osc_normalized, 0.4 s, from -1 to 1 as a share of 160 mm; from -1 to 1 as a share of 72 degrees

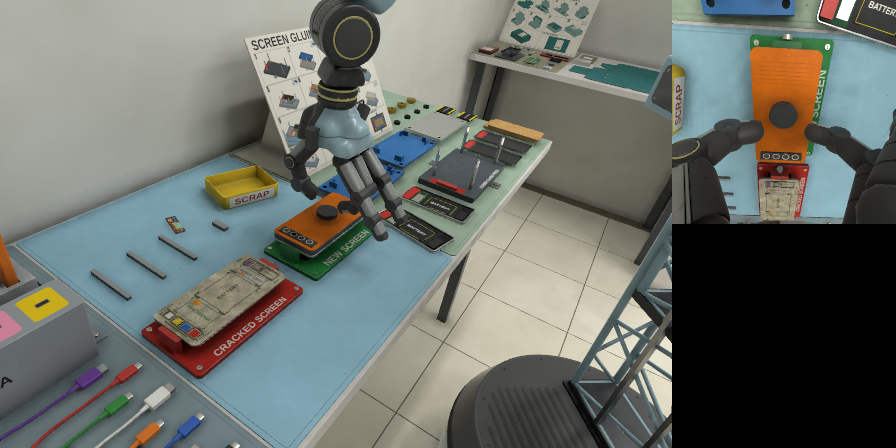R 666 -110 877, 0 0 -100, -78 63 0, 45, tips 0 -35 158, 30 124 157, 0 34 161, -30 122 159. Camera 740 554 1285, -12 -82 -56, -99 7 10

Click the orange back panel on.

[0.004, 0.000, 0.388, 0.000, 0.000, 0.000, 0.17, 0.000, -0.034, 0.050, 0.000, 0.000, 0.000, 0.000, 0.031, 0.048, 0.000, 0.000, 0.000]
